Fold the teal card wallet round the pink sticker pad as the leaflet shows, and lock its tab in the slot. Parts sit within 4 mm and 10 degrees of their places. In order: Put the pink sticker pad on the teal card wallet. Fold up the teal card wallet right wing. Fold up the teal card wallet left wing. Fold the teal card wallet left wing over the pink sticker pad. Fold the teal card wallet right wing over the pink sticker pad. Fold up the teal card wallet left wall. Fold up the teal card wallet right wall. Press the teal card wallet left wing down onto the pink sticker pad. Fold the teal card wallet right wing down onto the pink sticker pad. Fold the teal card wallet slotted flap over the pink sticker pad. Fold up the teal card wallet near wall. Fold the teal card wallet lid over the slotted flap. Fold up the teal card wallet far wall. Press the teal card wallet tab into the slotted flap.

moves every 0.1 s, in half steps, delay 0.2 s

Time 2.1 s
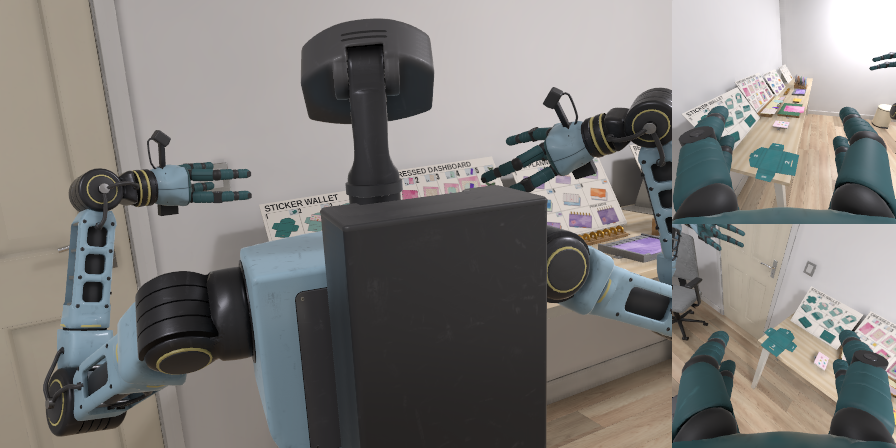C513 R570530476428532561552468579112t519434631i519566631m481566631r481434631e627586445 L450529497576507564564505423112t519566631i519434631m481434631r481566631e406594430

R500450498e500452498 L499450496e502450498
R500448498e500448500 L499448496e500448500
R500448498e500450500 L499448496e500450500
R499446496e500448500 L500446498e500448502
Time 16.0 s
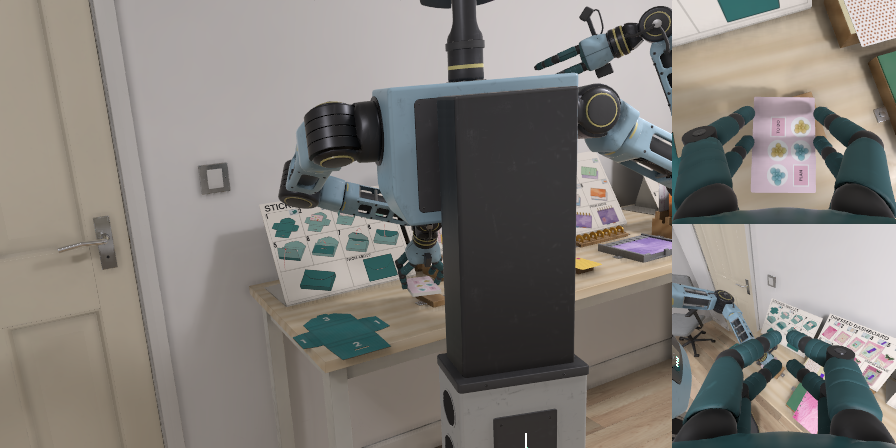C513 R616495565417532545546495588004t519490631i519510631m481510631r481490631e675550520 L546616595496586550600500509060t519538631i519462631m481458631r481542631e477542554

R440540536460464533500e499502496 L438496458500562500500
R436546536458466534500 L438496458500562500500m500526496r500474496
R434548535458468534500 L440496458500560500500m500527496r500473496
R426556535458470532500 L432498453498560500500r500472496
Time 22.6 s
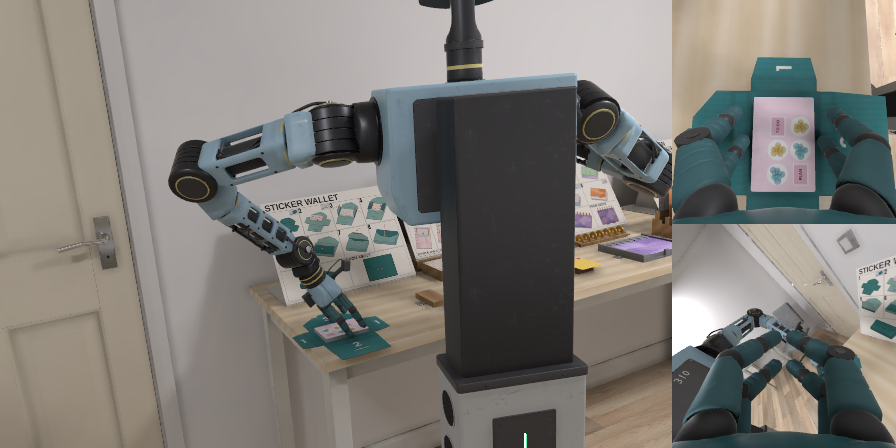C513 R562528587402507482492571570004t519490631i519510631m481510631r481490631e666550544 L498628562546587521542500409086t519551631i519449631m481451631r481548631e434527512

L502446498r500501500
L502454498
hold
hold
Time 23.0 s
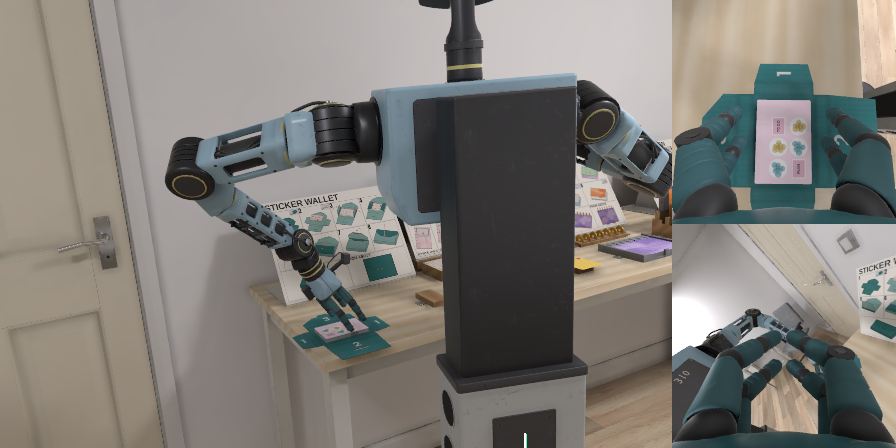C513 R562528587402507482492571570004t519490631i519510631m481510631r481490631e666550544 L498623562545587521542500409086t519551631i519449631m481448631r481551631e433524509

hold
L502498500
hold
R498506498498500498500 L497498497498496500500t500495500i500505500m500505500r500495500
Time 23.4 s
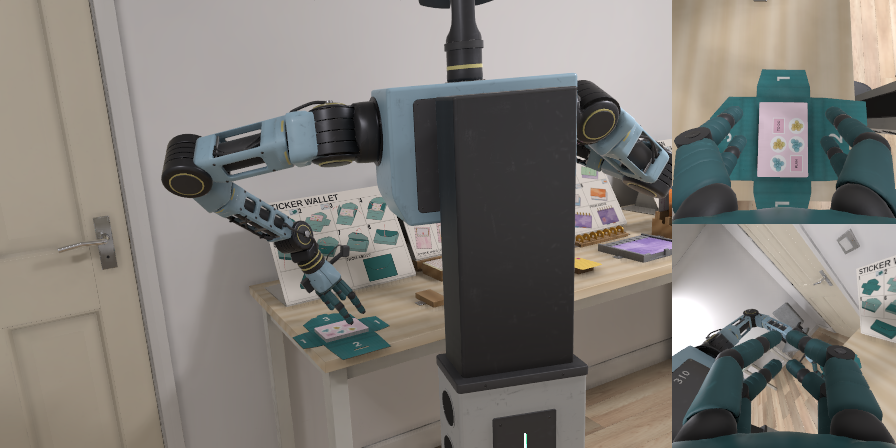C513 R562528587402507482492571570004t519490631i519510631m481510631r481490631e666550544 L498619562546587521542500409086t519551631i519449631m481448631r481551631e433523507

R486524503490500494500 L490500494493488497500
R471546506483500487500 L481500490489480494500m500505500r500495500
R457566509478502482500 L475500487486472491500t500496500i500505500m500505500r500495500
R449578509474502477500 L468500484483466489500t500495500i500505500m500505500r500495500
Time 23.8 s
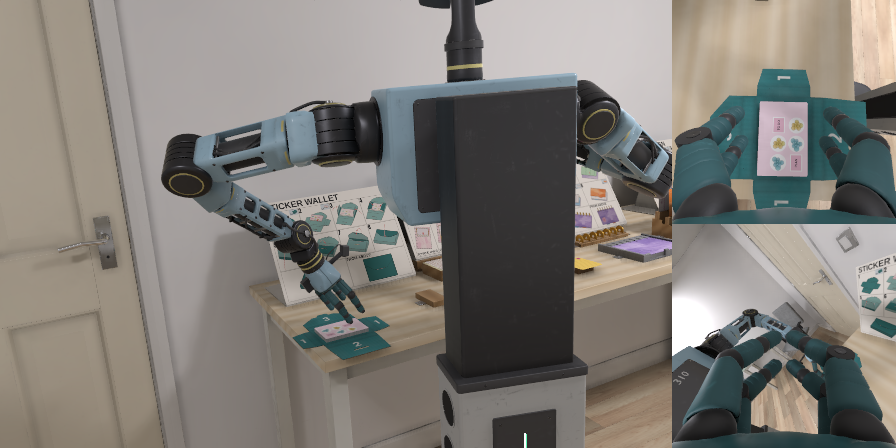C513 R562529587402508482493572569004t519490631i519510631m481510631r481490631e666550545 L497619562545587521544499410079t519548631i519452631m481451631r481548631e433523507

R446584506472502475500 L468500483481464490500i500505500m500505500r500495500
R447586501474500473500 L468500483479464490500t500495500i500505500m500505500r500495500
R446588495476500473500 L468500483479464490500t500495500i500505500m500505500r500495500
R447588491477500470500 L468500483479462490500t500495500i500505500m500505500r500495500
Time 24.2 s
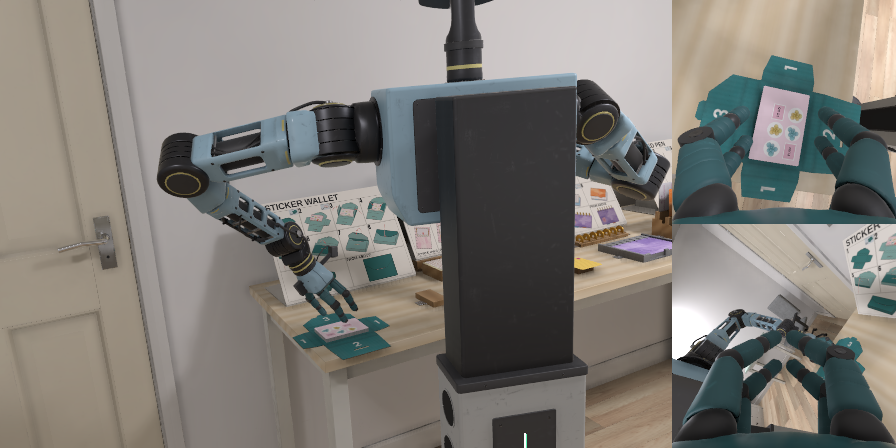C513 R553542589403516480502582557004t519490631i519510631m481510631r481490631e661552549 L493619560546586521559488420069t519543631i519457631m481456631r481543631e432522502

R446588487479500470500 L468500483479462490500t500495500i500505500m500505500r500495500
R450588484481500467500 L468500483479462490500t500495500i500505500m500505500r500495500
R451588480483500467500 L468500483479464490500t500495500i500505500m500505500r500495500
R452588478484500467500 L468500484479464490500t500495500i500505500m500505500r500495500
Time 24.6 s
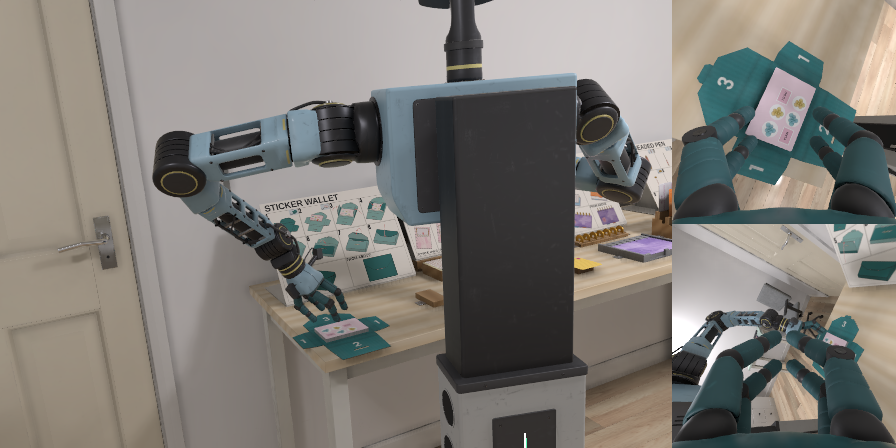C513 R544557588407528477515588545004t519490631i519510631m481510631r481490631e655554554 L487620557547586521574475437058t519537631i519462631m481462631r481538631e432521497

R454588475486500466500 L468500484481464490500t500495500i500505500m500505500r500495500
R458588474490502465500 L468500483481462490500t500495500i500505500m500505500r500495500
R461590472492502463500 L468500483481462490500t500495500i500505500m500505500r500495500
R465590471494502462500 L468500483479462490500t500495500i500505500m500505500r500495500
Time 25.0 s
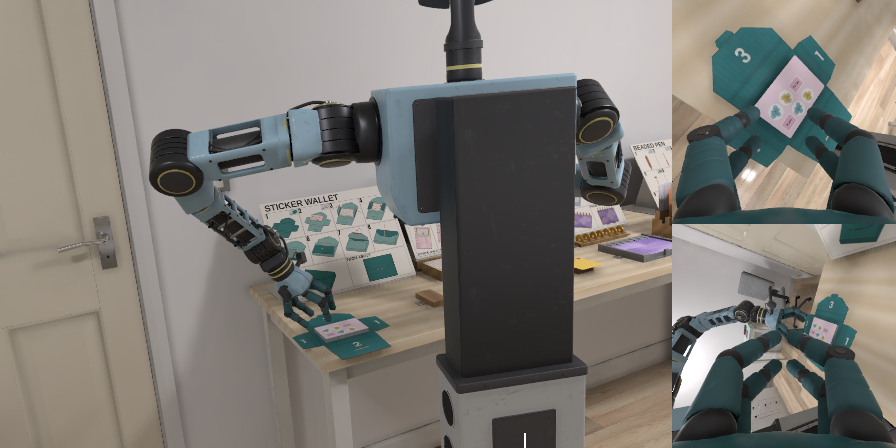C513 R535573585414542472531588536004t519490631i519510631m481510631r481490631e647555559 L481620555548585521583464458047t519531631i519468631m481467631r481532631e432520493

R469592472498502462500 L468500483479464490500t500495500i500505500m500505500r500495500
R474594473499502459500 L469502482479464490500t500494500i500506500m500505500r500495500
R478596474503502458500 L472502484479464490500t500495500i500506500m500505500r500495500
R482596475507502458500 L474506485479464490500t500494500i500506500m500505500r500495500
